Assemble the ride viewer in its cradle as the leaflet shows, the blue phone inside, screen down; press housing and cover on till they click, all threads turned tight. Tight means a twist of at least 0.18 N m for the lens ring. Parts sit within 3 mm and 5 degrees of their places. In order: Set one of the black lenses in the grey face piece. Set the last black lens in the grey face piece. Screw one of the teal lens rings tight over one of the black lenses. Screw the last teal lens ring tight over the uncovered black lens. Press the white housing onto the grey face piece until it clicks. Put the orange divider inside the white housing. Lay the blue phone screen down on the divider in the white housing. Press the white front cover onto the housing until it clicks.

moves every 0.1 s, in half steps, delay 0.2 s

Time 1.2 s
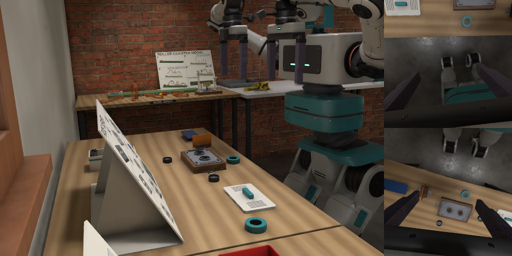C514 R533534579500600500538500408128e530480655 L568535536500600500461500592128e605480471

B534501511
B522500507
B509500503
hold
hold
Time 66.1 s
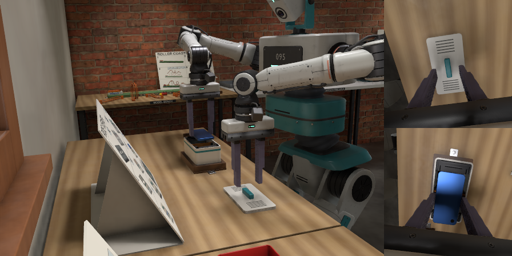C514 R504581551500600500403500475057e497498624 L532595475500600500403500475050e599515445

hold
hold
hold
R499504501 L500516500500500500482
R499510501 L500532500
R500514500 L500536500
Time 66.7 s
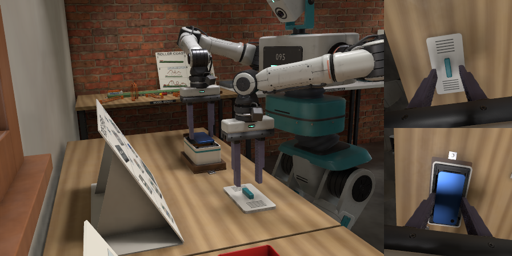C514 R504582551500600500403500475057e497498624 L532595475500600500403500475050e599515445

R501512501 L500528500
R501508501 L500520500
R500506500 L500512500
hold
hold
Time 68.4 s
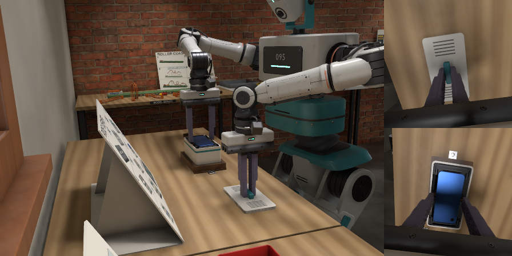C514 R503584551500600500403500475063e496500623 L531603475500600500403500475013e598518445

R422474530500500500540 L475430557e466470514
R414486533500500500540 L468438578e449470523
R410494534500500500526 L463446588500500500500e436470533
R410496534 L459454592e434472538
R411500533 L459460595
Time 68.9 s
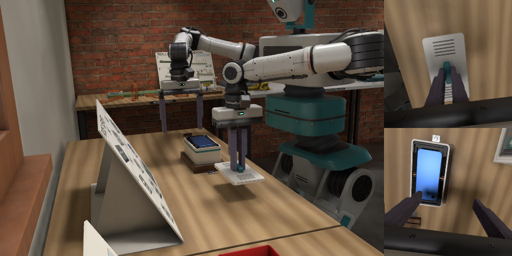C514 R485576558500600500403500475126e496499631 L525588489500600500403500475013e590511448

R411504533 L459464595
R411508533 L458468596
R415512531 L458470596
R429520526 L456474598
R448526518 L458480599
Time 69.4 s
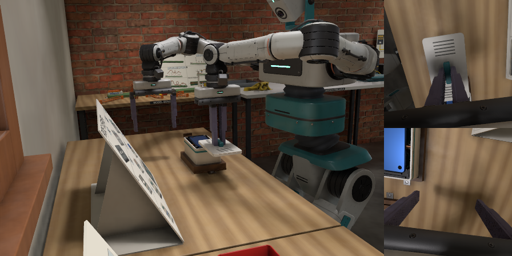C514 R460577568501600500403500475128e496503634 L515577516501600500403501474013e571505463

R470518510 L458488599
R490506504 L458496596
R500500500 L465516581e461502574
L475532559e473512552
L485524530
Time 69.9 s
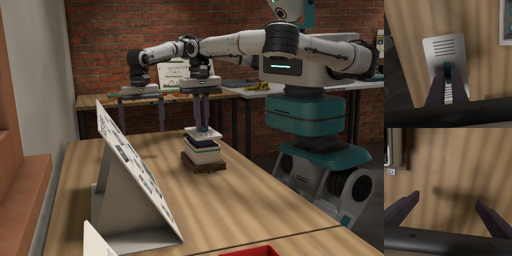C514 R451582571500600500403500475128e495507632 L504574543501600500403501475013e554503485

hold
hold
hold
L511500508
L520502517
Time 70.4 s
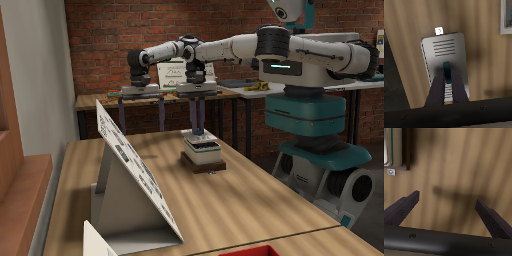C514 R451582571500600500403500475128e495507632 L501578549500600500403500474013e551505492

L514508514
L504516504
L500520500
L500516500
L501512501
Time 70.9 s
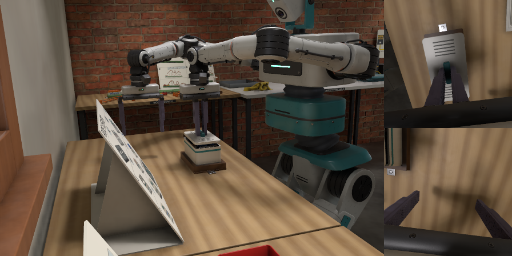C514 R451582571500600500403500475128e495507632 L504581551500600500403500475013e550506493

L500510500
L500506500
hold
hold
L500514500
L501522499
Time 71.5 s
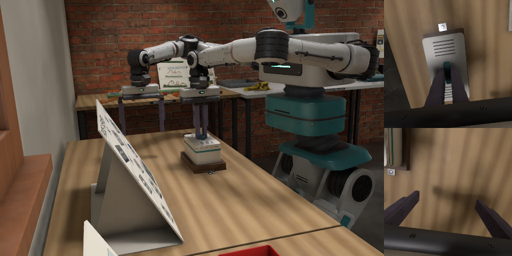C514 R451581571500600500403500475128e495507632 L504583551500600500403500475013e550507493

L501530499
L501536499
L501542499
L501546499
hold
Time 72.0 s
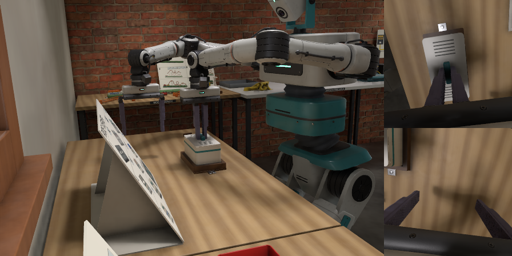C514 R452581571499600500403499475128e495507632 L504583551500600500403500474013e550508493

L501544499
L501530499
L501516499
L501510499
L501506499
L500504500
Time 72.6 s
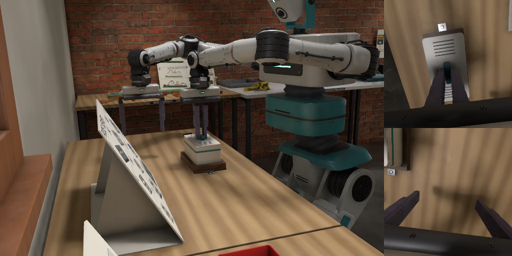C514 R451582571500600500403500475128e495507632 L504583551500600500403500475013e550508492

hold
hold
L501504499500500500519
hold
hold
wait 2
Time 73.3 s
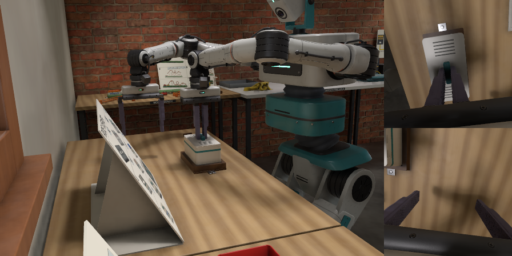C514 R451581571500600500403500475128e495507632 L504583551499600500403499475013e550507492

L500502500
L500492500
L500476500
L508458494500500500540
L525444483500500500540
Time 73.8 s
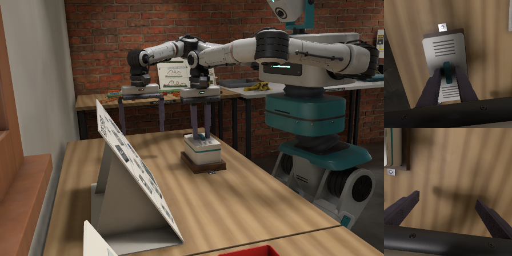C514 R451581571500600500403500475128e495507632 L504582551500600500403500475032e550507492

L541440473500500500540
L549442467501500499540
L555444465500498497540
L556444463499500499540
L554452466499500499540
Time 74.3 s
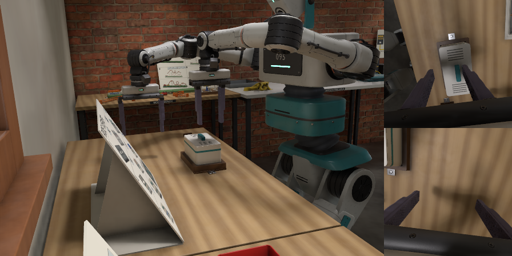C514 R451581571500600500403500475128e495507632 L513567545499600501403500474072e556499484

L545460472501500499540
L528474480501500499528
L511490491
L504498499499500499500
L500500500
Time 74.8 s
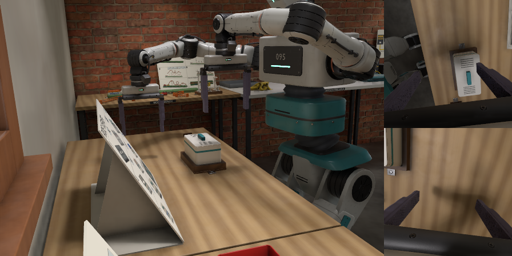C514 R451581571500600500403500475128e495507632 L524556537499600501403500474128e565493473

hold
hold
hold
hold
hold
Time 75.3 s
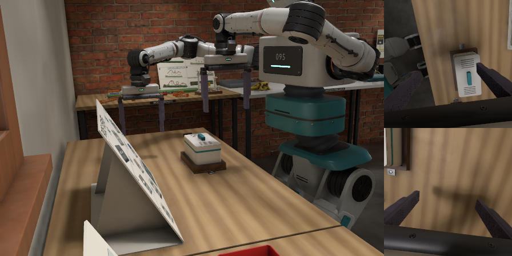C514 R451581571500600500403500475128e495507632 L524556537500600500403500474128e565493473

hold
hold
hold
hold
hold
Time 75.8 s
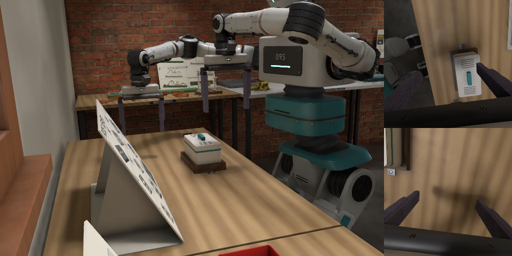C514 R451581571500600500403500475128e495507632 L524556537500600500403500474128e565493473

done
